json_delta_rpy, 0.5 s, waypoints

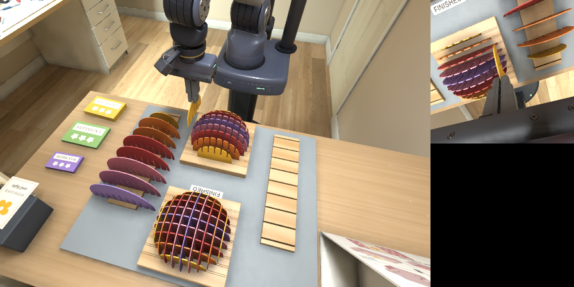R 446 -78 1033, 1 0 -100, -6 -100 0, 1. Base. Camera 879 85 1441, -59 -14 -80, -25 97 2

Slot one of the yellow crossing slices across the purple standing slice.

{"arm": {"position": {"x": 4.2, "y": 7.0, "z": -10.5}, "rotation": {"roll": 0.0, "pitch": 0.2, "yaw": 3.5}, "grip": 0.00}, "base": {"forward": -0.1, "left": -0.1, "turn_left": 0.0}}
